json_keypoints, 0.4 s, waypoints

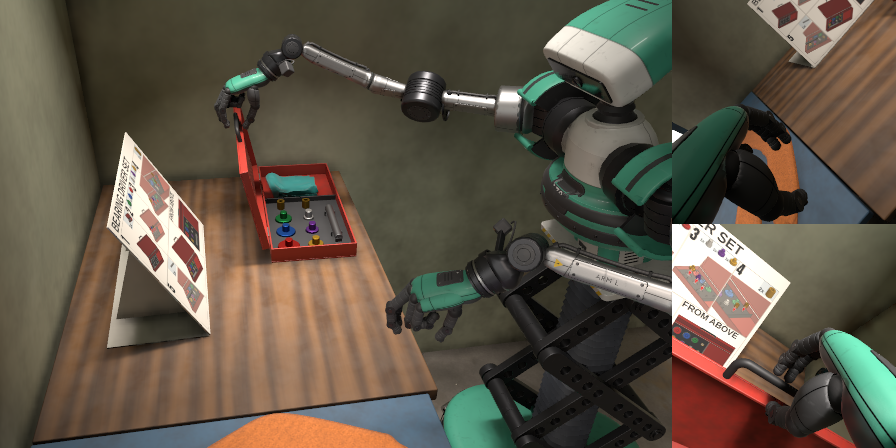R 754 -410 261, 17 1 -99, 99 1 17, 29, tips 15 25 124, 24 69 125, 6 69 125, -10 40 66, -21 39 59. L 486 266 168, 17 -5 -98, -94 30 -17, 54, tips 15 -12 124, 24 -81 125, 6 -81 125, -10 -40 66, -22 -39 59. Base. Camera 758 988 810, -15 -84 -51, -99 16 3
{"right": {"points": [732.9, -410.7, 379.5, 729.4, -409.9, 257.1, 777.7, -409.4, 265.5], "thumb": [14.8, 25.1, 124.2], "index": [23.7, 69.2, 125.5], "middle": [6.3, 69.0, 125.3], "ring": [-9.5, 39.9, 66.1], "little": [-21.3, 39.0, 59.4]}, "left": {"points": [466.1, 272.5, 285.7, 451.3, 277.3, 161.1, 520.6, 255.3, 173.9], "thumb": [15.3, -12.4, 124.3], "index": [23.6, -81.1, 125.1], "middle": [6.4, -81.4, 125.0], "ring": [-10.0, -39.8, 66.2], "little": [-21.6, -39.4, 59.4]}, "base": [0.0, 0.0, 0.000]}

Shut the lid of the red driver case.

{"right": {"points": [729.5, -409.4, 379.6, 732.1, -409.2, 258.4, 767.1, -408.8, 264.3], "thumb": [14.9, 31.2, 124.3], "index": [23.7, 61.0, 125.5], "middle": [6.3, 60.7, 125.3], "ring": [-9.6, 39.9, 66.1], "little": [-20.7, 38.7, 59.1]}, "left": {"points": [465.9, 272.9, 286.4, 451.1, 277.5, 161.8, 520.7, 255.6, 174.7], "thumb": [15.4, -12.2, 124.3], "index": [23.6, -81.2, 125.1], "middle": [6.4, -81.4, 124.9], "ring": [-10.1, -39.8, 66.3], "little": [-21.4, -39.4, 59.4]}, "base": [-0.1, 0.0, 0.001]}
